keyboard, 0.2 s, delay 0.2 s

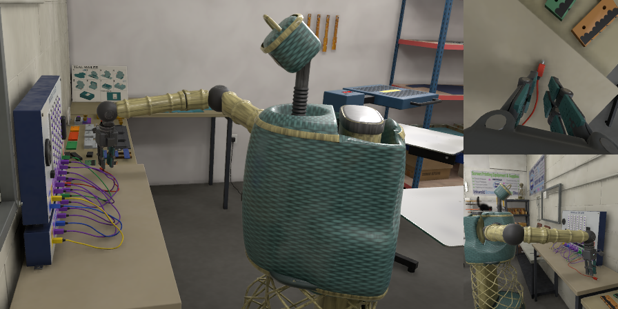R -506 648 1880, -8 99 11, 81 0 59, 24. Base. Camera 694, 2 30 95, 100 -5 0

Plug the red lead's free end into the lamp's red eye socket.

> a2 f11 s3 x1
